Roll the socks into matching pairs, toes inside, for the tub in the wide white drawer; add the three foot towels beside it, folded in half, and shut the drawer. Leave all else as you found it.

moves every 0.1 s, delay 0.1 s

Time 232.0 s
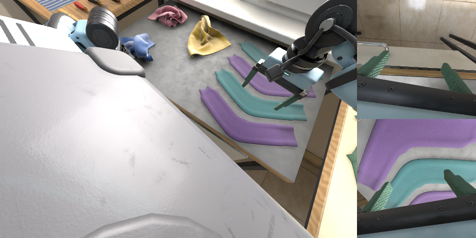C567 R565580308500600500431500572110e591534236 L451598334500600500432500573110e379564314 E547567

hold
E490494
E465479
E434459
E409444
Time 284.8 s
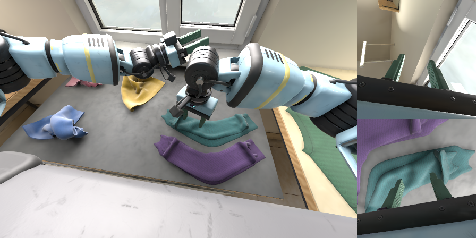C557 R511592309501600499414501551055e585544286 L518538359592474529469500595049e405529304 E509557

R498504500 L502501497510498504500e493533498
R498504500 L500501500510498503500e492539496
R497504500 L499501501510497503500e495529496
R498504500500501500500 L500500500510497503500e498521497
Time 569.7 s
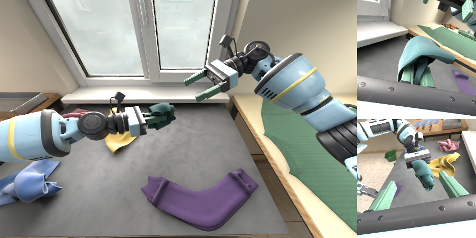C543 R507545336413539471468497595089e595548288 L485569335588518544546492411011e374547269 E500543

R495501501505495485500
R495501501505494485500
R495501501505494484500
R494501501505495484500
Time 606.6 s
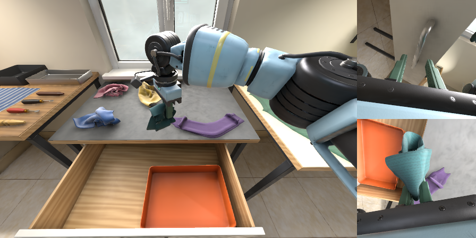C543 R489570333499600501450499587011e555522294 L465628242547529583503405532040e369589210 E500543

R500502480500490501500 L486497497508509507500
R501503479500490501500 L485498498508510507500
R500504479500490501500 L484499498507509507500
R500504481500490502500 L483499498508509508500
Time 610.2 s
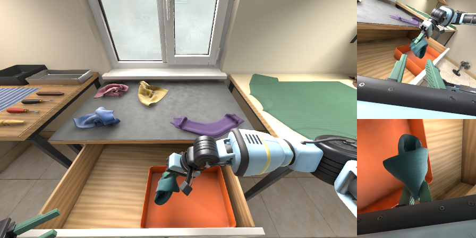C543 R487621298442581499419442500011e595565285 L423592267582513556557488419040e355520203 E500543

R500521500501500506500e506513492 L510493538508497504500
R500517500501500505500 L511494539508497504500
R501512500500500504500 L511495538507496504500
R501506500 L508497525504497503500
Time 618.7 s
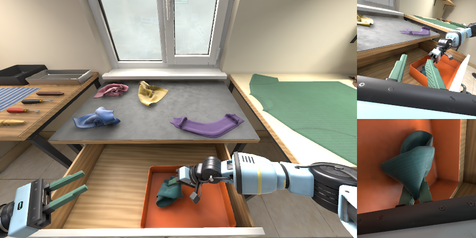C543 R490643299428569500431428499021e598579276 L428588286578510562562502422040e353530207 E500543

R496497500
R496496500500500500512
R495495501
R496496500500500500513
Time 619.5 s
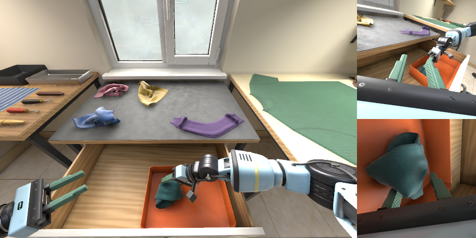C543 R486640299428569499431428499055e596578278 L428588286578510562562502422040e353530207 E500543

hold
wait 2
R504499500500501500503
R508498501500501500504
R509497502
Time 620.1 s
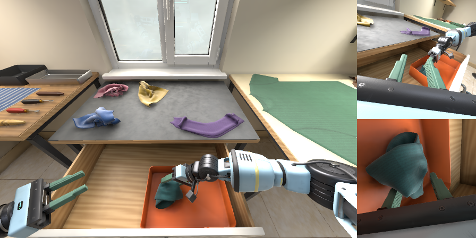C543 R487640299428569500431428500058e597578277 L428589286578510562562502422040e353530207 E500543

R508497502500500499500
R508497501e506493501
R508496501500500499500
R508495501500500499500
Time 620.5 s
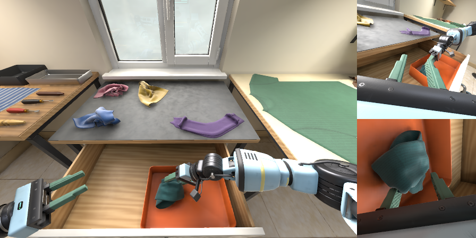C543 R490638300429570500430429500059e600576277 L428588286578510562562502422040e353530207 E500543

R508495501500500498500
R507495501500500498500
R506494500500500498500
R507494500500500498500
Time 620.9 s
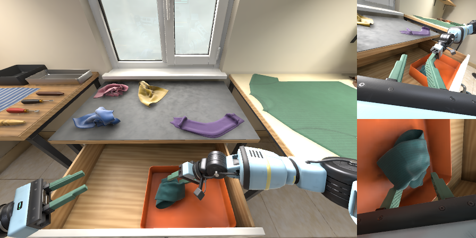C543 R494636300430572500428430500059e603572277 L428588286578510562562502422040e353529207 E500543

R507492500500500498500
R507486499500500494500
R508480498500500489500
R508478497500500487500
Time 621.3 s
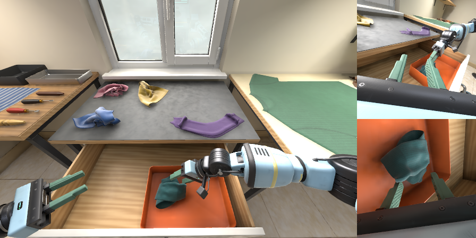C543 R497632300434575501425434500059e604569277 L428588286578510562562502422040e353529207 E500543

R509478498500500487500
R510478499499500489500
R510478499499500490500e497476509
R509478500500500492500
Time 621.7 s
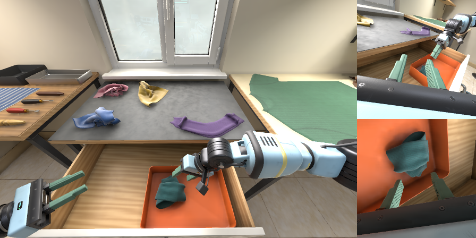C543 R501622299449586501414449500059e603560282 L428588286578510562562502422040e353529207 E500543

R509477501500500493497
R510477503500500494497
R511477504500500494500
R511478505499500494500
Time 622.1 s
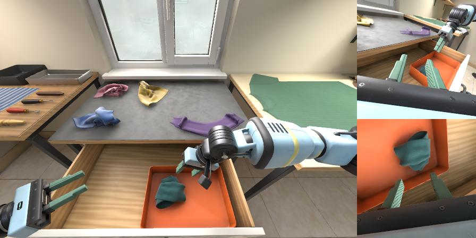C543 R506611300460592501408460500056e603549284 L428588286578510562562502422040e353529207 E500543

R512478506499500494500
R513478508500499494500
R512480508500499495500
R507488504500500497500
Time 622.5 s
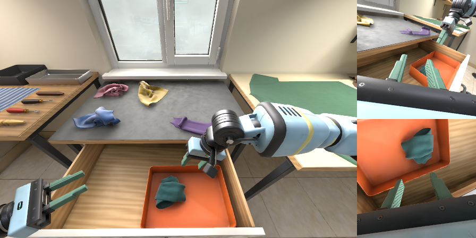C543 R511602302468595500405468500056e604544284 L428588286578510562562502422040e353529207 E500543

R502496501
hold
hold
hold
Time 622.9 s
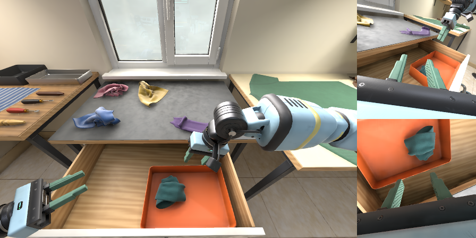C543 R513599303470595500405470500056e604542284 L428588286578510562562502422040e353529207 E500543

R499498505500501499500 L504496506506501504503
R499496510501502498500 L507491512512502509506
R498494516501503497500e492490505 L508490514515503511500
R498492520502504496500 L508491512515503510500
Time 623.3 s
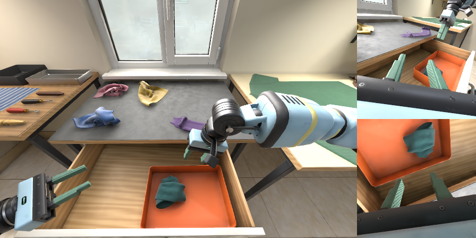C543 R512598306472596502404472502056e603541285 L430586289578510562560517422046e353531208 E500543

R497490524502505496500 L508491512515502510500
R497491526502506496500 L507491511515502510505
R497491527502506495500 L507491511514502510500
R497492527503506495500 L506492510514502510500
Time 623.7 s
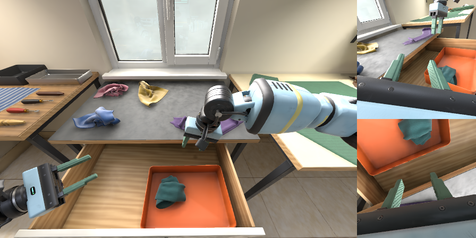C543 R511594317478597506403478509056e597537288 L433582294579508561552543426051e352534210 E500543

R497494527503506495500 L506493509515502511500
R497495527503505495500 L505494509515502511505
R497496527502505495500 L505493509515502510500
R497498527502506495500 L505494508515502510503
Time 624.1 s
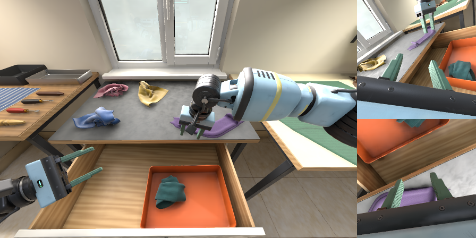C543 R509591331488599512402486517056e586533292 L436578299580507560540569439056e352537213 E500543

R497499527503506496500 L505495507514501510500
R497500527503506495500 L505494507514501510500
R497500527503506495500 L505494507515502510500
R497501527503505495500 L504495507515502511505
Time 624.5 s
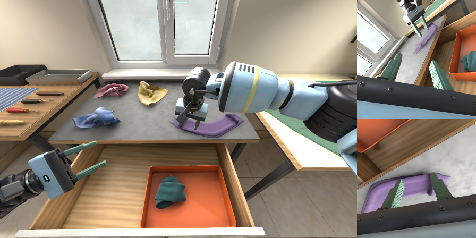C543 R508591341495599515404492525056e579533294 L438576301580507560528584454059e352538214 E500543

R497502527503505495500 L503496506514501511500
R497503527503506495500 L504496505514501510500
R497503528503506495500 L504496505515501510500
R497504528503506496500 L503496506515501510505
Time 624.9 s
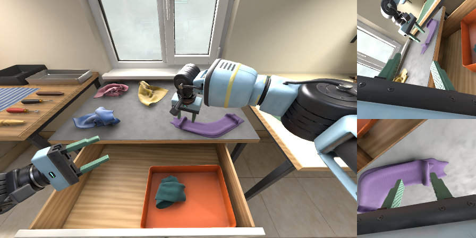C543 R507592353504598519406498533056e568533296 L440574304580506560513596474064e352540216 E500543

R497505525503505496500 L503496506514502510500
R497505522502504496500 L503497505514502511500
R498504517502503497500 L503497504515501511500
R499503512502503498500 L502497504515501510505
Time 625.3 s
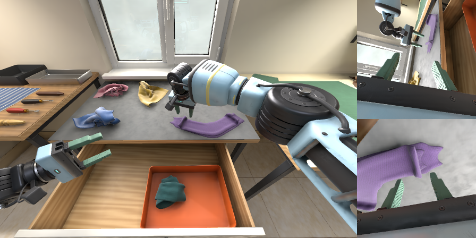C543 R506594364512597521408503540056e551536295 L442572307580506560494600499069e352542218 E500543

R500502507 L503497504514501510500
L503497504514501511503
L503497504514501511500
L502497504515501510500
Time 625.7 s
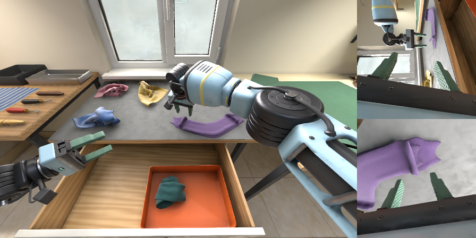C543 R505594366513597522409503542056e548536295 L443571308580506560480596518077e352542220 E500543

R500500500500500499500 L502498503515501510500
L502498503514501511505
L502498503514502511500
L502498503514502510503
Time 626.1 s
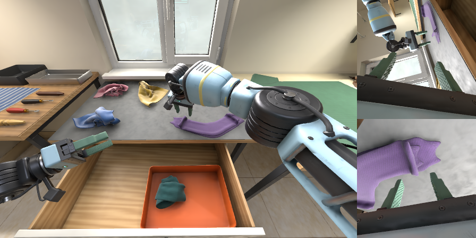C543 R505594366514597522409504542056e548536295 L444570310580505560463583541082e353544221 E500543

R500500500 L502498502514501510500
L501498502515501510500
L501499502515501511500
L501499503514501511505
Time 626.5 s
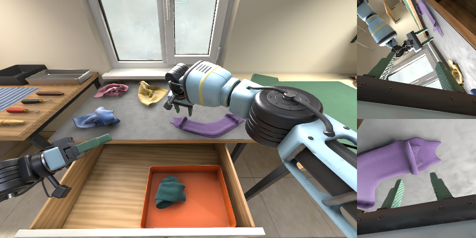C543 R505594366514597522409504542056e548536295 L444569311580505560452565559085e353544222 E500543

L502498502514501510500
L501498502515501510500
L501499502514501511500
L501499502514501511505
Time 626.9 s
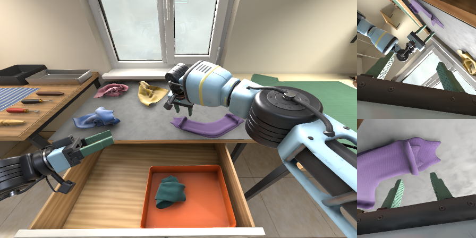C543 R505594366514597522409504542056e548536295 L445569312580505560444542571090e353545223 E500543

L502499501515501510500
L501499501515501510503
L501499502514501510500e499498502
L500499502513500510500
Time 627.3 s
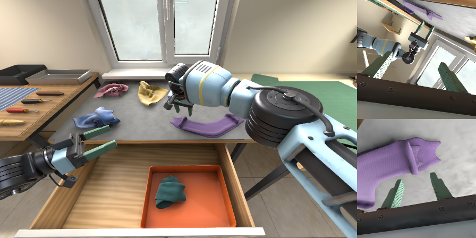C543 R505594366514597522409504542056e548536295 L445568312580504560441519578098e353546223 E500543

L500499501511500508500
L500501500507501505500
L500499500503501503500
L500499500501500501503
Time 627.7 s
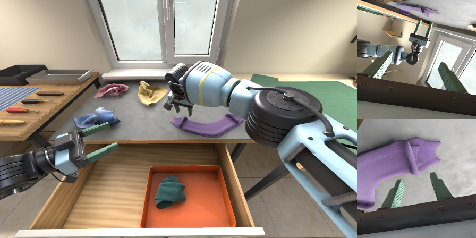C543 R505595366514597522409504542056e547537295 L446568313580504560440502580098e353546224 E500543

L500500500
hold
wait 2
R500502500
R500505500
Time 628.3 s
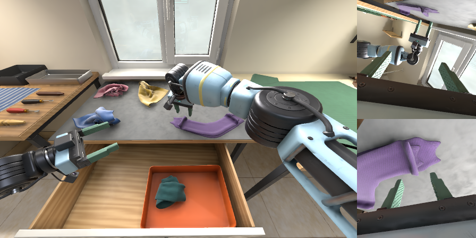C543 R505595366514597522409504542056e547537295 L446568313580504560440501580101e353545224 E500543

R500510499
R500513499500500501500
R500514499
R500512499
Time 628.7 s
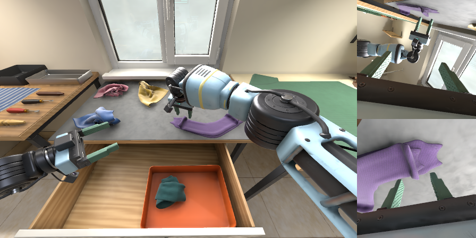C543 R505598366513597522409503542056e548539295 L446568313580504560440501580101e353545224 E500543

R499510499
R499507500
hold
hold
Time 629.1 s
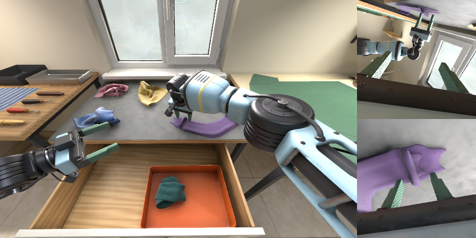C543 R505603365513597522409503542056e548541295 L446568313580504560440501580101e353545224 E500543

R500500500
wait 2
R500502500
R500503500
R500504500
R500504500
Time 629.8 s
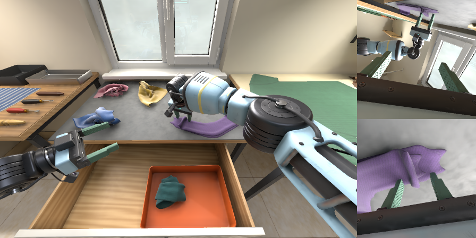C543 R505604365513597522409503542056e548541295 L446568313580504560440501580101e353545224 E500543

R500504500
R500504500
R500504500
R500504500
